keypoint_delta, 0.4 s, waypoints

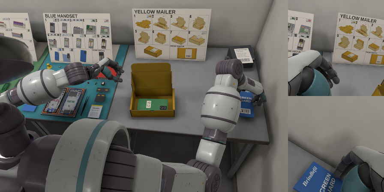R 398 927 643, 1 100 -1, 98 -1 -21, 58, tips 22 18 153, 30 95 154, 6 99 155. L -212 853 790, 64 77 1, 2 0 -100, 36, tips 22 -30 153, 30 -86 155, 6 -86 155. Base. Camera 986, -8 79 60, 99 10 0

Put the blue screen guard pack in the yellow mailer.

R501474500514500497485500503t501518497i500490498m500493499 L500500500500500496500500505t500500500i500499500m500500500
